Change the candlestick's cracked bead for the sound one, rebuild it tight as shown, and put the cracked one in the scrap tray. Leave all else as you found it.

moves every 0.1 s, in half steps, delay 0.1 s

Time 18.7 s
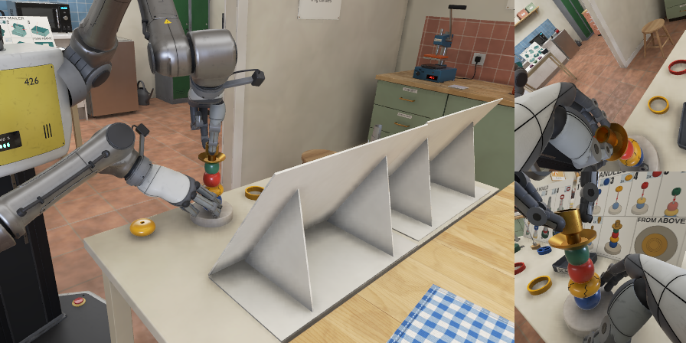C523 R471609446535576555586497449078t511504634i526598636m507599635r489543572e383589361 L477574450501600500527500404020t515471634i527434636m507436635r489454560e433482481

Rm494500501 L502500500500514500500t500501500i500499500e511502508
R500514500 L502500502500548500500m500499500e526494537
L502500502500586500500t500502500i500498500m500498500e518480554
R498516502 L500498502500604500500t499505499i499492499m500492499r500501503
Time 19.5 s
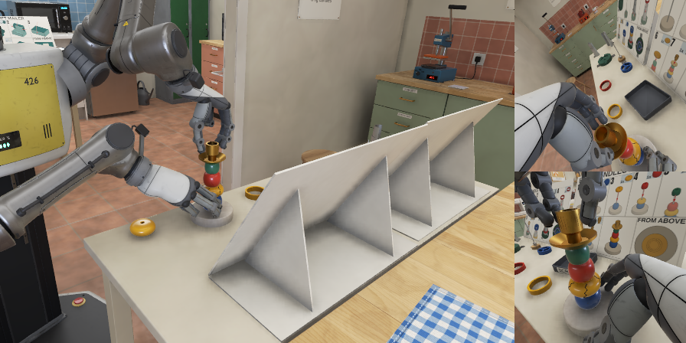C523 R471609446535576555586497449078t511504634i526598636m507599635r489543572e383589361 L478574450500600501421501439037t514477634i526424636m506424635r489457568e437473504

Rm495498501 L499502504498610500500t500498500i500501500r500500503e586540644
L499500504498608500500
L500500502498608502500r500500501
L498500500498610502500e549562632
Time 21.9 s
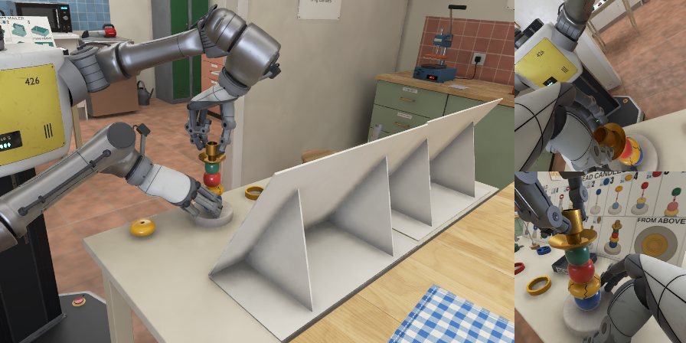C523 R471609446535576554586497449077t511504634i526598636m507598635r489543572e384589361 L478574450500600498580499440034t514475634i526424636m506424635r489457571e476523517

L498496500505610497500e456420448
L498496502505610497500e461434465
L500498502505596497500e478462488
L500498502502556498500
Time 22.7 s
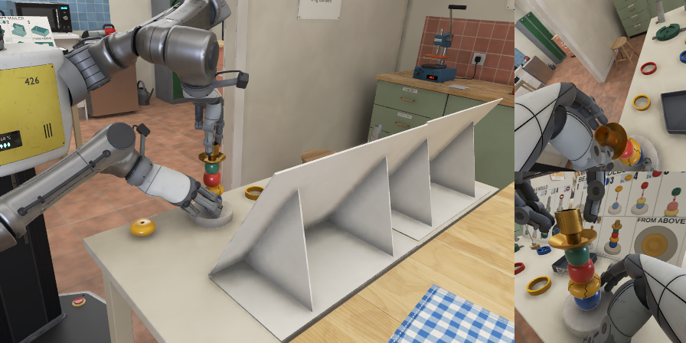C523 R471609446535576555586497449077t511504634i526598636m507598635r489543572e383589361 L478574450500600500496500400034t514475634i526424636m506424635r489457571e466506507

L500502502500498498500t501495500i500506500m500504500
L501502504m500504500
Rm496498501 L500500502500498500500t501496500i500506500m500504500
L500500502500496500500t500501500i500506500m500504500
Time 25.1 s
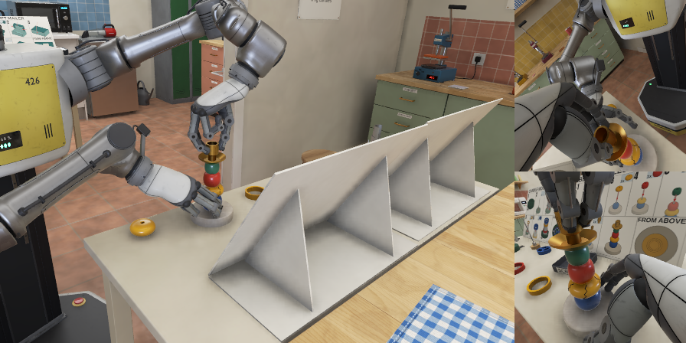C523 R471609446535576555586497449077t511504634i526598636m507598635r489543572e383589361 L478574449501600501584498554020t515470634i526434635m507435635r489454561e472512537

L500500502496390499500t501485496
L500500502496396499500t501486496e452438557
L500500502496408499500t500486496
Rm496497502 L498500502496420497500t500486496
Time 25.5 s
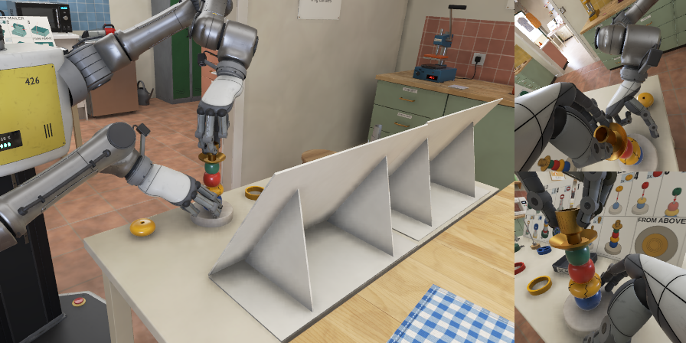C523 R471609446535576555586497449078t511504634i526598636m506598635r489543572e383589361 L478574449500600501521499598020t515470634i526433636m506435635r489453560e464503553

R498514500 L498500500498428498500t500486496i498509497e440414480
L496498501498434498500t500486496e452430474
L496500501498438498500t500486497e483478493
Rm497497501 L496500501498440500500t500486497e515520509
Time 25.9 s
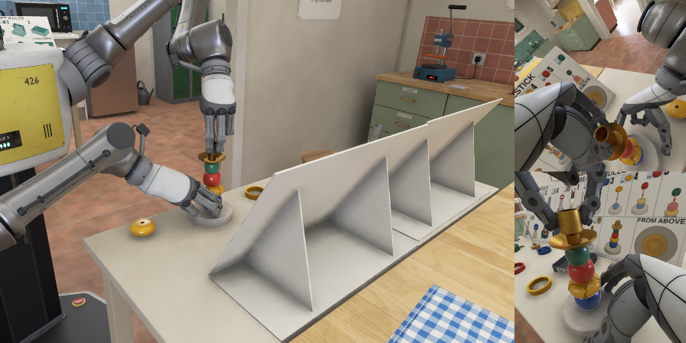C523 R471609446535576555586497449077t511504634i526598636m506598635r489543572e383589361 L478574449500600501469499595020t515470634i526433635m506435635r489453560e453487552

R498514502 L498500502498428500500t500486497e528534501
L498500502498408498500t500486496
L498498500498394498500t500486496
Rm496499502 L498498498500390498500t500486496e488460399
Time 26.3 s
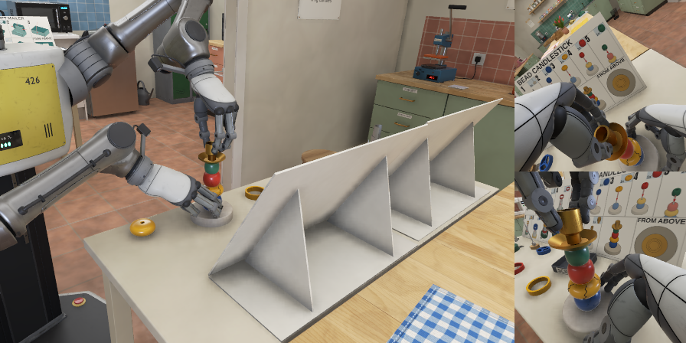C523 R471609446535576554586497449077t511504634i526598636m507597635r489543572e383588361 L479574450500600500415500552020t515470634i526433635m506436635r489453560e456489547

Rm496499501 L498500500500392498500t500486496
L498498500500390498500t500485496m500505498e468456373
L498498500502390498500t500485496i499508498
L498498500502390498500t500485496
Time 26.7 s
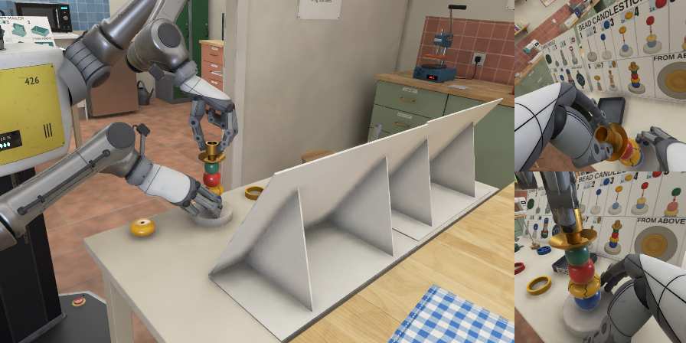C523 R471609446535576554586497449077t511504634i526598636m507598635r489543572e383589361 L479574450500600499403500474020t515471634i526434635m506436635r489453560e450480523

L498498500502390498500t499485496e472496386
L498498500502390500500t499485496
L498498500502390500500t499485496e479512403
L498500500502390500500t499485496
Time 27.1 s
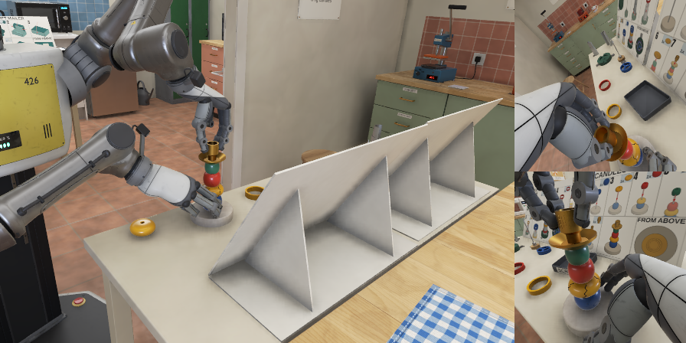C523 R471609446535576555586497449077t511504634i526598636m507598635r489543572e383589361 L478574450500600499453499412020t515471634i526434636m506436635r489453560e445480503

L498500502504392501500t499485496e470516410
L499502504504392501500t499485496e430506383
L498498500500418500500t499485496e430506397
L500496498500462498500t499484496i499506498m500503499
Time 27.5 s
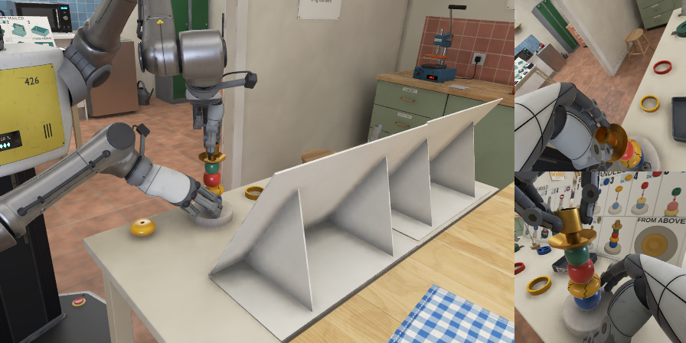C523 R471609446535576555586497449078t511504634i526598636m507598635r489543572e383589361 L478574450501600500519500402020t515471634i526435635m506436635r489453560e437481487

Lt499485496
Lt499486496i498508497m500505498
L502500502500500500500t499486497
Lt499493499i499504499m500502499
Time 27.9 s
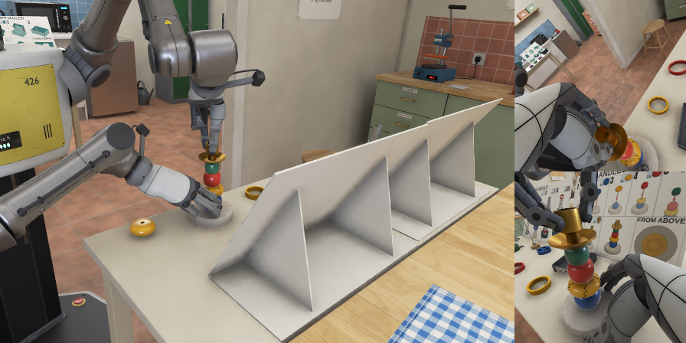C523 R471609446535576555586497449078t511504634i526598636m507598635r489543572e383589361 L478574450501600500527500404020t515471634i526434635m506436635r489453560e433482481

L502498500500504500500t500501500i501500500m500499500
L502498500500508500500
L502500500500510500500i500499500
L502500502500536500500t500501500m500499500e522496528
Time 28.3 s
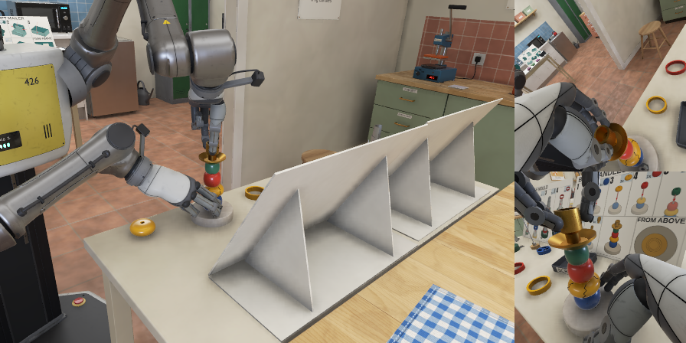C523 R471609446535576555586497449078t511504634i526598636m507598635r489543572e383589361 L478574450501600500523500403023t515472634i527432636m506434635r489453560e433482481

L500500502500576500500t500502500i499499500m500499500e524484553
Rm495497502 L502500502500600500500t499505500i499495500m500494500r500501501
Rm495498502 L498498500500608500500i499492500m500490500r500502505
L498496500500610500500t500502500r500501506
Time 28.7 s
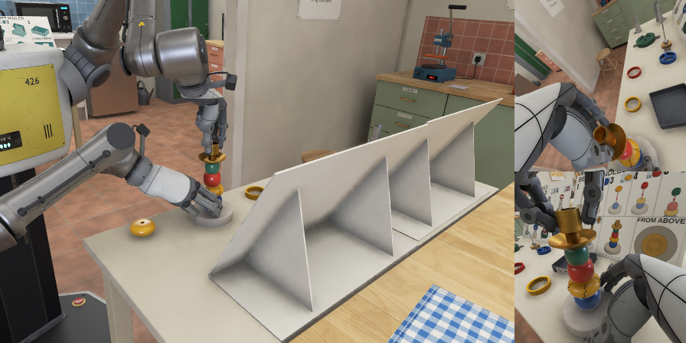C523 R471609446535576555586497449077t511504634i526598636m507598635r489543572e383589361 L478574450500600501468501405030t514475634i526429636m506430636r489454561e435478490

L498500502500610500500t500499500i500497500m501496500r500501506e522478591
L497502504500610500500m501500500r500501505e559504619
Rm495497500 L499502504498610500500r500502504e587534640
L502500502498610502500t500499500r500501503
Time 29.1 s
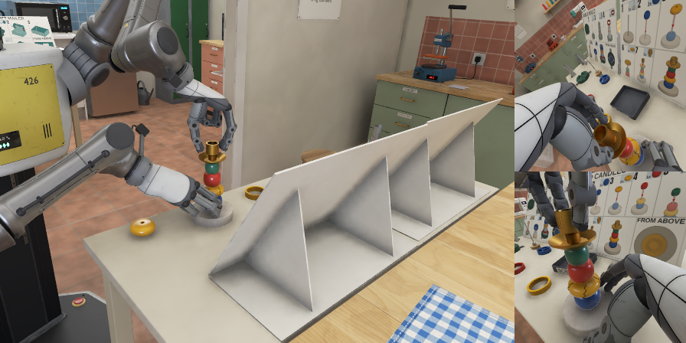C523 R471609446535576555586497449077t511504634i526598636m507598636r489543572e383589361 L478574449501600501405501469035t514475634i526424636m507424636r489456569e444476516

L502500502498610502500
L498500502498610502500e553564634
L497500504498610502500e549578632
L501500504498608502500
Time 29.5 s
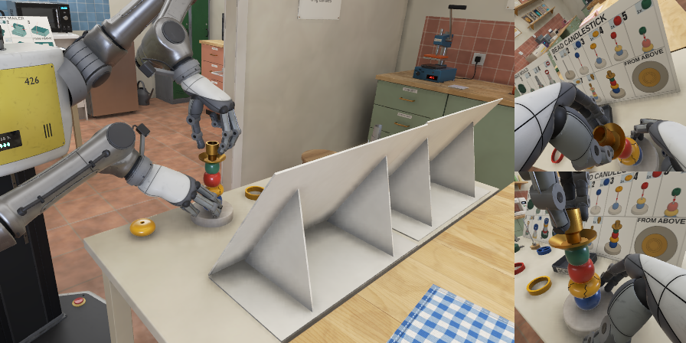C523 R471609446535576554586497449077t511504634i526598636m506598635r489543572e383589361 L478574449501600501412500548034t514474634i526424636m507424636r489456571e455488544

L501500504498606502500
L500500502500598502500e500520547
L500500500500586502500
L500498498498576502500e516528511
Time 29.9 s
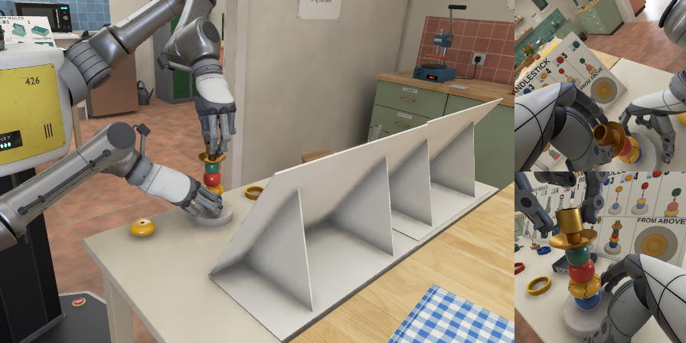C523 R471609446535576554586497449077t511504634i526598636m506598635r489543572e383589361 L478574450501600502466499594034t514474634i526424636m507424636r489456571e456493555

L500500498498574502500e542568515
Rm496497501 L500502500500578502500e558594507
L500500500502584502500e558596489
L498498500502594502500
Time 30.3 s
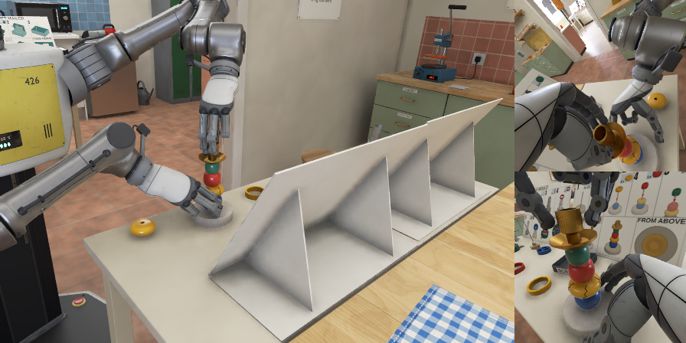C523 R471609446535576554586497449077t511504634i526598636m506598635r489543572e383589361 L478574450502600501516499599034t514474634i526424636m507424636r489456571e463505558

L496500499502604502500
Rm497498502 L494500497501610504500e543552412
L496500497503612505500
L496500497504610503500e526534389
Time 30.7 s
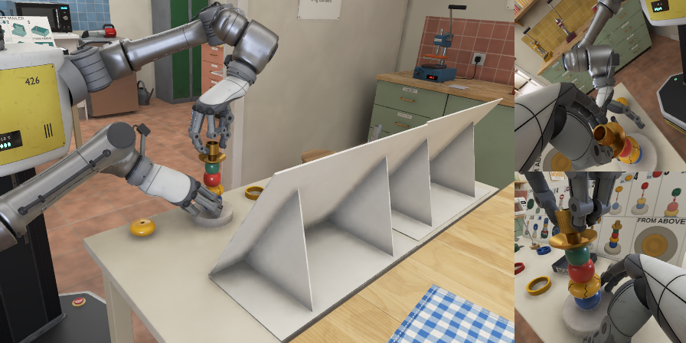C523 R471609446535576554586497449077t511504634i526598636m507597635r489543572e383589361 L478574450502600499586499551034t514474634i526424636m507424636r489456571e475521542

L496502499504610501500
L496500499504610501500e506514388
L498500500506610501500e497504394
L496500499506610499500e491496405
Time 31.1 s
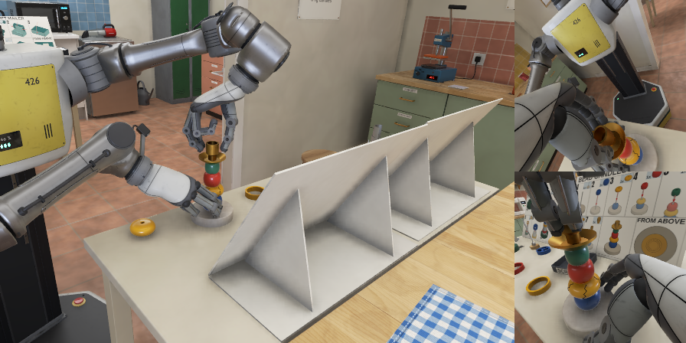C523 R471609446535576554586497449077t511504634i526598636m507597636r489543572e383589361 L478574450500600498596499472034t514474634i526424636m507424636r489456571e476524521

L496500497504610499500e475458417
Rm496499501 L496498499504610499500e459424426
L498496500505610497500e456422444
L500496502503610496500e459430463
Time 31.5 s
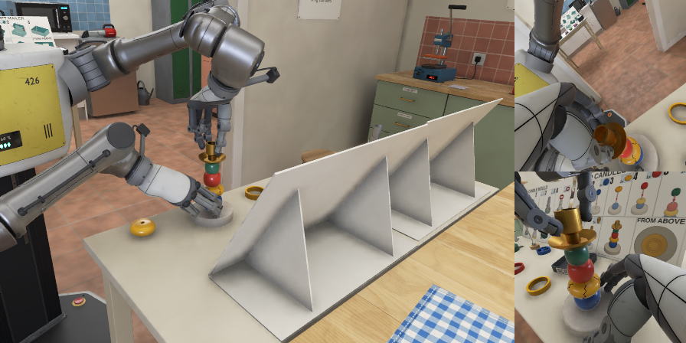C523 R471609446535576554586497449077t511504634i526598636m507598636r489543572e383589361 L478574450500600499546499411034t514474634i526424636m507424636r489456571e470512508

L500498502502606498500e472452485
L500498502504570499500
L500500502
L500500502500504498500
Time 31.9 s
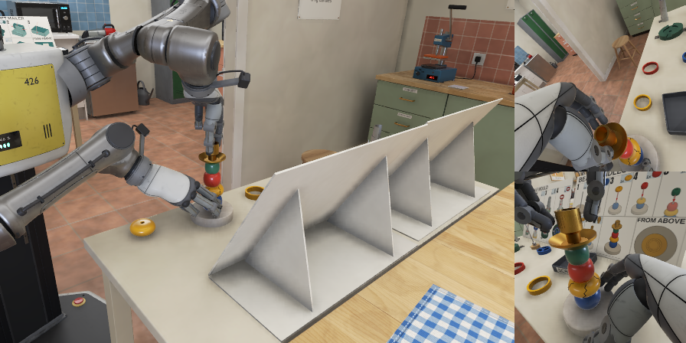C523 R471609446535576555586497449078t511504634i526598636m507598635r489543572e383589361 L478574450500600500496500400034t514474634i526424636m507424636r489456571e466506507

hold
hold
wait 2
L500500500
L502502502
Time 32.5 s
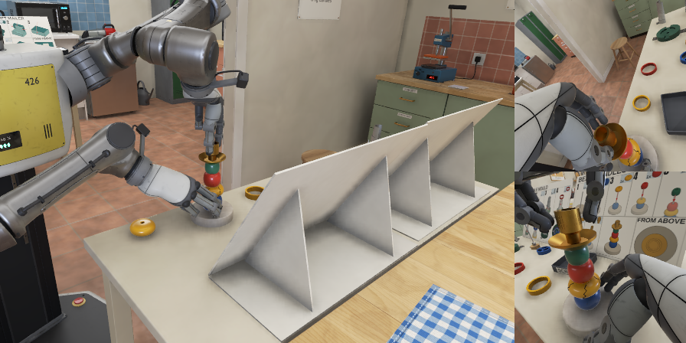C523 R471609446535576555586497449077t511504634i526598636m507598635r489543572e383589361 L478574450501600500496500400034t514474634i526424636m507424636r489456571e466506507

hold
Rm496498501 L500500502
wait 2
Lt500497500i500505500m500504500
L498498502500498500500t501495500i500507500m500506500
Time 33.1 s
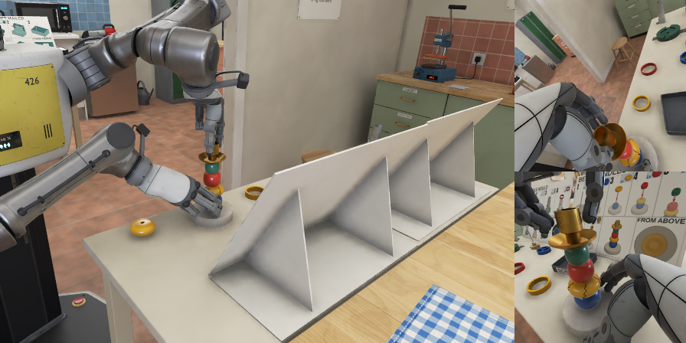C523 R471609446535576555586497449077t511504634i526598636m507598635r489543572e383589361 L478574450501600500496500400033t515474634i526425636m507425636r489456571e466506507

Li500507500m500506500
L500498502500498500500t500499500i500507500m500506500
L500500502500498500500t500501500i500507500m500506500
L500500502500498500500i500507500m500506500
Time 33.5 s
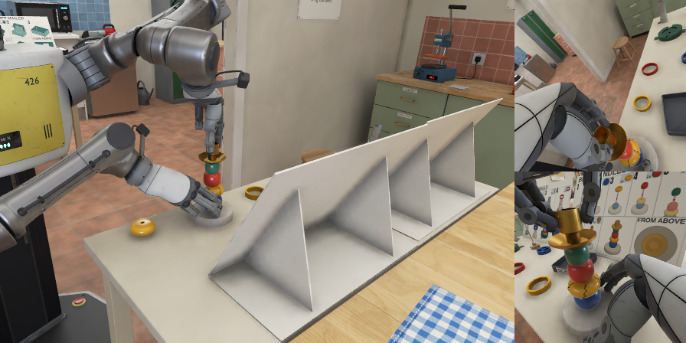C523 R471609446535576555586497449077t511504634i526598636m507598635r489543572e383589361 L478574450501600500498500400023t515472634i526433636m507432636r489456571e466506507

L498500502500496500500t500498500i499504499m500501500
Lt501492498i499504498m500502498
L500500500500498500500t502486496i498506497m499504497r500500497
L500500500500496500500t502483496i498509497m499506497
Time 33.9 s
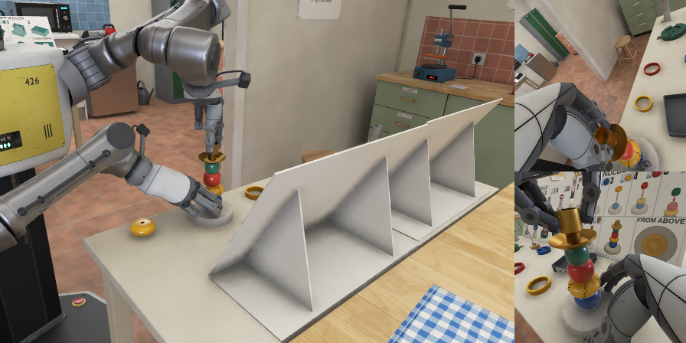C523 R471609446535576554586497449077t511504634i526598636m507598635r489543572e383589361 L478574450501600500500500400021t515472634i526435636m507434635r489456571e466506507

L498498500500492500500t501484496r500500497
L498498502500482500500t501485496r500500497
L498498502500448500500t501486497r500500497e498500488
Rm496499501 L498498502498412500500t501485497r500500497
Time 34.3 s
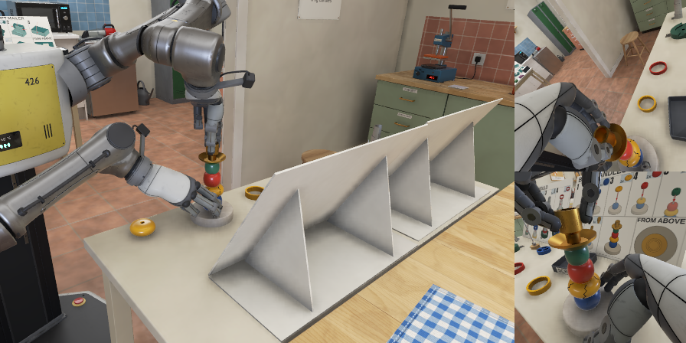C523 R471609446535576555586497449077t511504634i526598636m507598635r489543572e383589361 L478574450501600500519500402020t515471634i526435636m506435635r489456566e466506506

L498498500498396500500t501485496r500499497e500502498
L498500500500392502500t501485496r500499497
L498498500500392502500t501485496r500499497e506498527
L500498500498390500500t501485496r500499498
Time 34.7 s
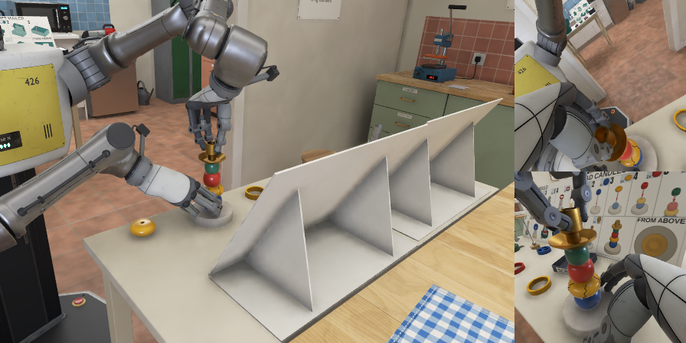C523 R471609446535576555586497449077t511504634i526598636m507598635r489543572e383589361 L478574450501600501583500445020t515471634i526435636m506435635r489455562e467505510

L498500500498390500500t501485496e520516576
L500500502498392502500t500485496r500499499e532542603
L500500502496392501500t500485496r500499499e532552617
L500500500496390499500t500485496e519548621
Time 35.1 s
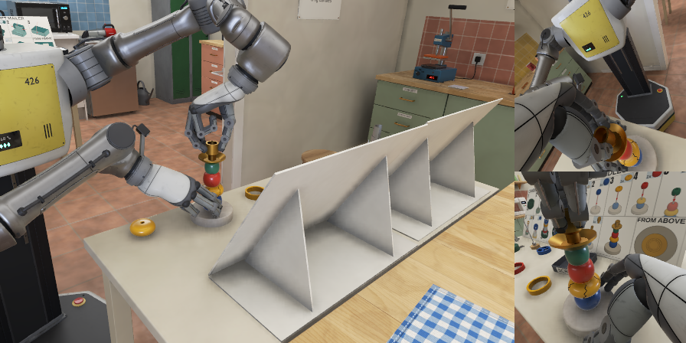C523 R471609446535576555586497449077t511504634i526598636m507598635r489543572e383589361 L478574449501600501599499513020t515471634i526435636m506435635r489454561e470508523

R498514502 L500498500496390499500t500485496
L500498500496392499500t500485496
L500500500496392499500t500485496e460454581
L500500502496392497500t500485496
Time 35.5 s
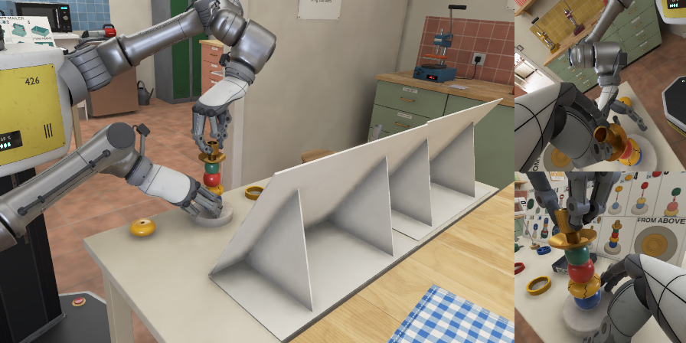C523 R471609446535576554586497449077t511504634i526598636m507598635r489543572e383589361 L478574449500600502550499587020t515471634i526435636m506435635r489454560e467507550

Rm495499501 L500498502498404498500t500485496
L500500500496420497500t500486496e446422507
R498512500 L500500500496426497500t500486496
L498498502498432498500t500485496e444422473
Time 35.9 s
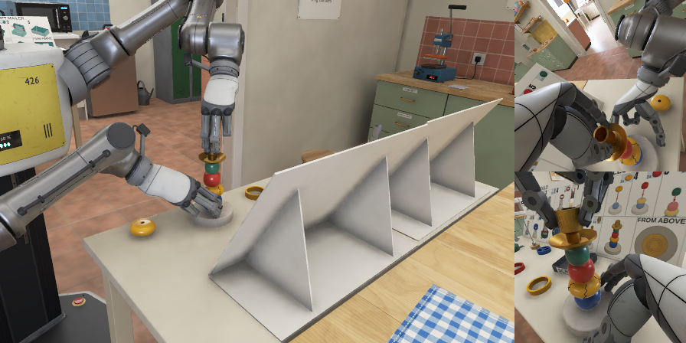C523 R471609446535576554586497449078t511504634i526598636m506598635r489543572e383589361 L478574449500600501487499599020t515470634i526435636m506435635r489454560e455490553

R498514500 L496500501500438498500t499485496e476468488
L498500502500442498500t499486496e509514508
Rm496498502 L498500502498430498500t499486496m500505498e533542509
L498500502498410498500t499486496i498510496e535534483
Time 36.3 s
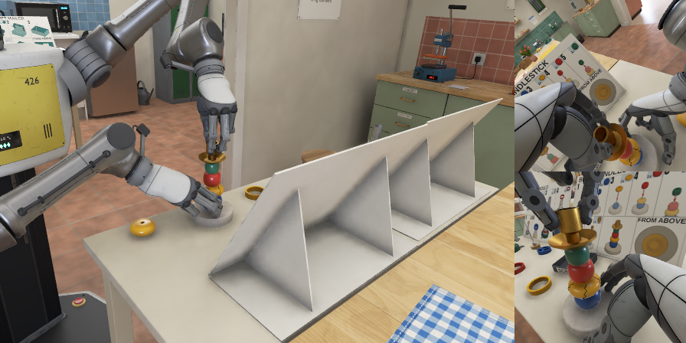C523 R471609446535576555586497449077t511504634i526598636m507598635r489543572e383589361 L478574449500600501449499586019t515470634i526435636m506434635r489454560e453487552

L498498502498396498500t499486496
L498498500500390498500t499486496
L498498500502390498500t499486497e481456383
Rm496499501 L498498500502392498500t499486496i498510497
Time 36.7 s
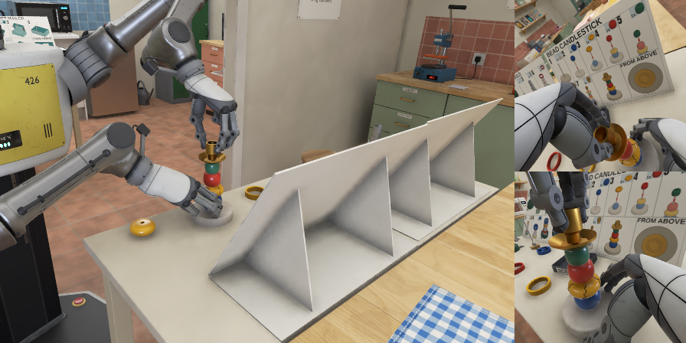C523 R471609446535576554586497449077t511504634i526598636m507597636r489543572e383589361 L479574450499600499401500517020t515470634i526435636m506435635r489454560e455486537

R498512502 L498498502502392498500t499486496e468466373
Rm496499501 L498498502502390498500t499485496
L498498502504390499500t499485496i498509497m500504499
R498514502 L496498501504390501500t499484496e477502393
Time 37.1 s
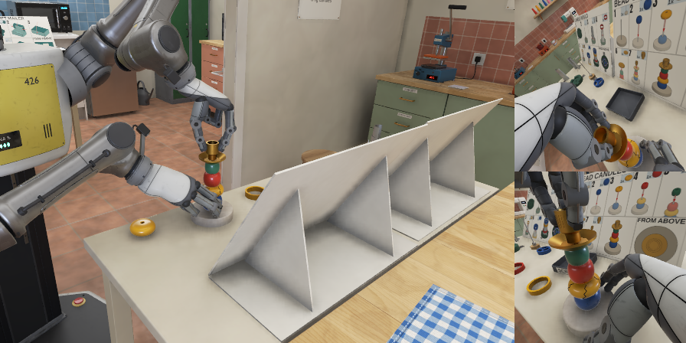C523 R471609446535576555586497449077t511504634i526598636m507598636r489543572e383589361 L479574450501600499414500448020t515471634i526436636m506435635r489454560e450481519

Rm496499501 L496498501502390500500t499485496e474506400
L496498499502392500500t499485496
L496500501504392503500t498485496e472514412
L495502503504392503500t498485496e430502381
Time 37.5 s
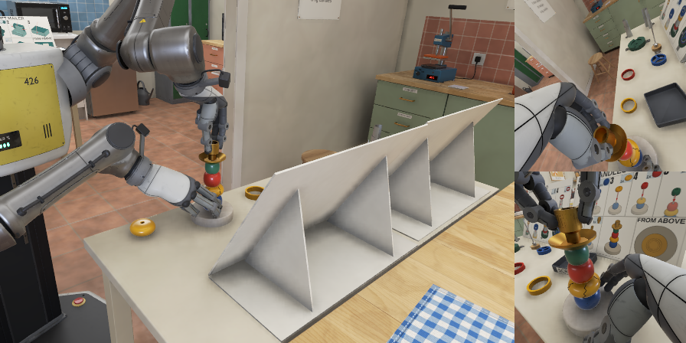C523 R471609446535576555586497449077t511504634i526598636m507598635r489543572e383589361 L478574450501600500489500401020t515471634i526436636m506435635r489454560e443482495

L496498499502416500500t498485496e424502392
L496496497500458500500t498484496i499507498
Lt498484496i498508497e491508480
L500500502500500502500t498485496i498509497
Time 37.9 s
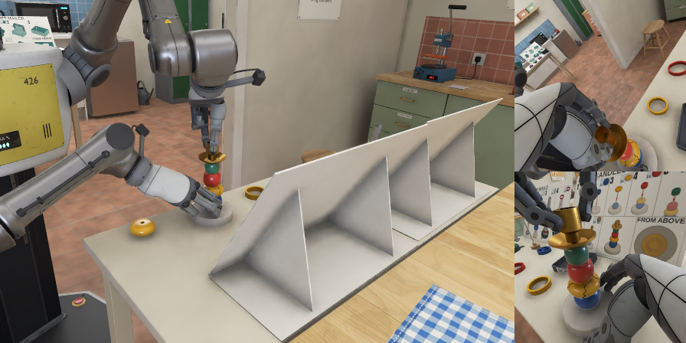C523 R471609446535576555586497449077t511504634i526598636m507598635r489543572e383589361 L478574450501600500528500404020t515471634i526435636m506435635r489454560e433482482

Lt498485496
L498498500500502500500t499493498i499505499m500502499
L500498500500504500500t500501500i500501500m500501500
L500498500500506500500i500500499m500499500
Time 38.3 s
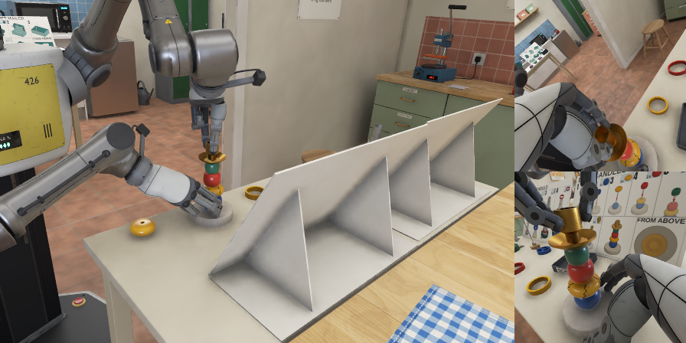C523 R471609446535576555586497449077t511504634i526598636m507598635r489543572e383589361 L478574450501600500526500403021t515471634i526434636m507434636r489454560e433482481

L500500500500508500500t500501500i500500499e510504504
L500500500500532500500t500501500i500499500m500499500e522500526
Rm495499501 L500500502500572502500m500499500e522486548
L500500502500600500500t499504500i499496500m500495500r500500501
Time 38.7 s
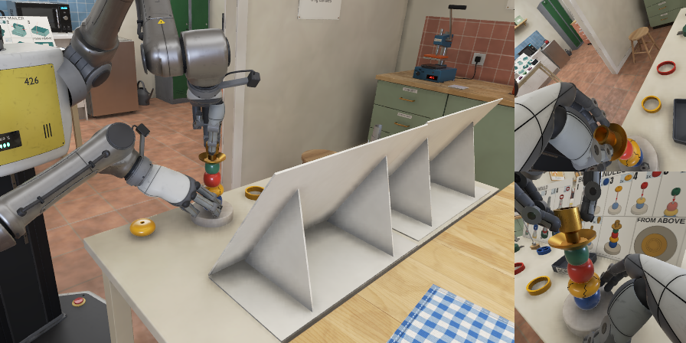C523 R471609446535576555586497449077t511504634i526598636m507598635r489543572e383589361 L478574450500600501508501400024t515472634i527432636m506432636r489454560e435481484

Rm495499501 L500498500500608500500t499505500i499490499m500490499r500502505
L498498500500610500500t499503500i499491499m500492499r500501506
Rm496499500 L498500502500610500500t500501500i500496500m500496500r500501506e522480591
L498500502498610500500t500498500r500501506e559506621
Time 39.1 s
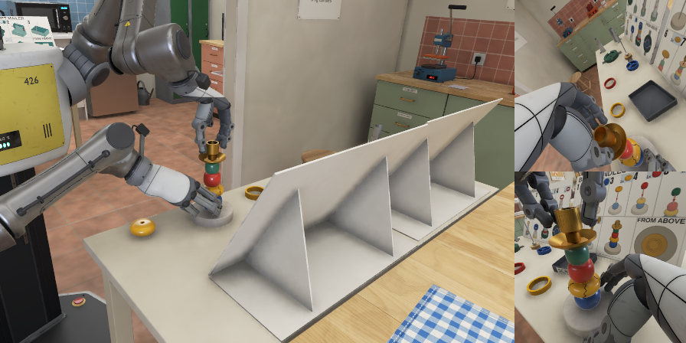C523 R471609446535576555586497449078t511504634i526598636m507598635r489543572e383589361 L478574450500600501434501425037t514477634i526423635m506423635r489455565e434474496

L499500504498610502500i500501500m500501500e579528637
Rm495498501 L501500504498610502500r500501503e576544640
L500500502498608500500
L498502502498608500500
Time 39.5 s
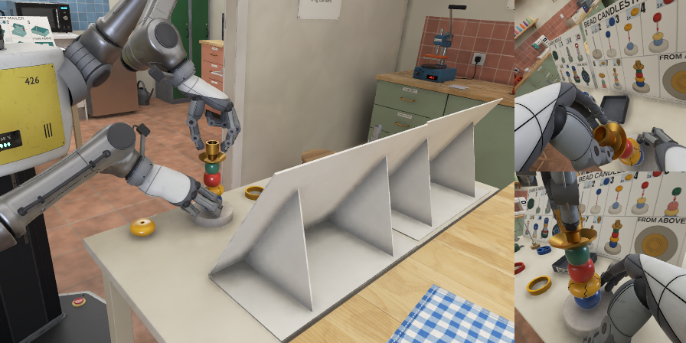C523 R471609446535576555586497449078t511504634i526598636m506598634r489543572e383589361 L478574449501600501400501507034t514475634i526424635m506424635r489457571e450480530

Rm496498502 L498502502498610502500
L499500504498610502500e535572617
L501500504500606502500
L503500505500600502500
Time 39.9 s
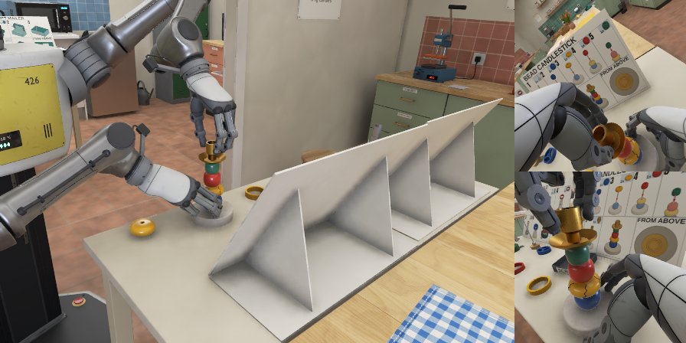C523 R471609446535576554586497449078t511504634i526598636m506598635r489543572e383589361 L478574450501600502436499577034t514475634i526424635m506424635r489457571e456492553

L502498500497588504500
R498512500 L502498498498578502500e518532515
L501500496500576502500e544570513
R498512502 L500502500500582502500e560598506
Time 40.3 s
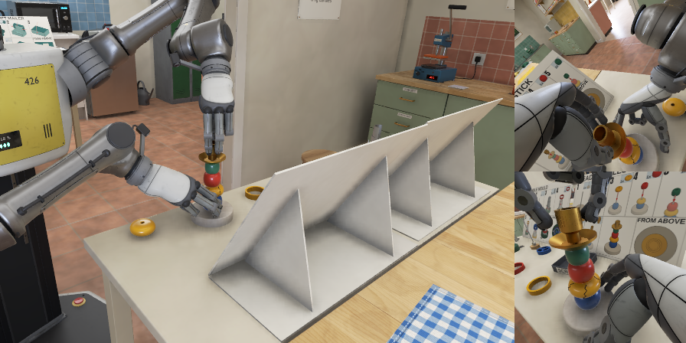C523 R471609446535576554586497449077t511504634i526598636m506598635r489543572e383589361 L478574450502600501493499600034t514475634i526424635m506424635r489457571e460500558

L500500502500588502500e559598487
Rm497498501 L498500502501596504500
L496500499501606504500
L496498497501610504500e542548407
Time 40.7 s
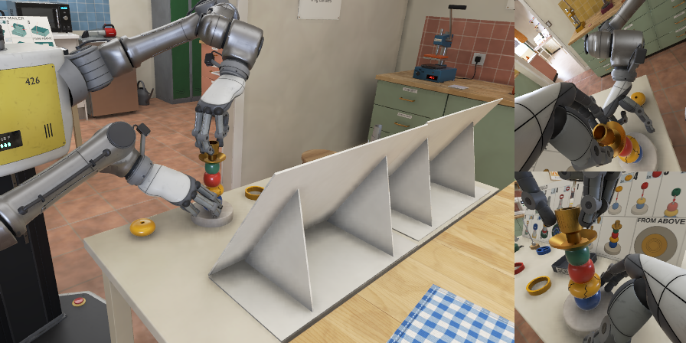C523 R471609446535576554586497449077t511504634i526598636m506598635r489543572e383588361 L478574450502600500560499580034t514475634i526424635m506424635r489457571e471517551

L496500497504610503500
L496500497504610503500e525532386
L496500499504610503500
L496500499504610501500e506512388
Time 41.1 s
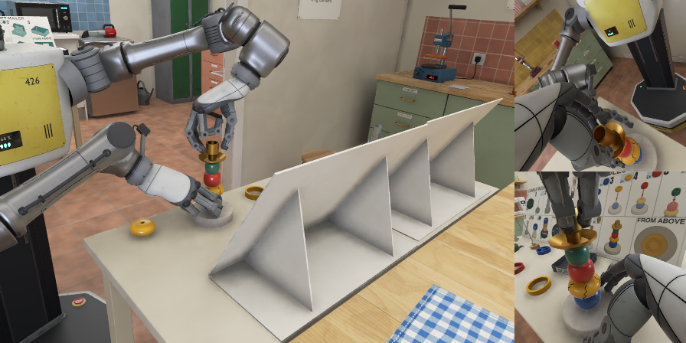C523 R471609446535576554586497449077t511504634i526598636m507598635r489543572e384589361 L478574450501600498599500511034t514475634i526424635m506424635r489457571e476524531

L496502499504610499500
L496500497504610499500e489492405
L498500498506610499500e470448414
L498498500505610497500e455414426
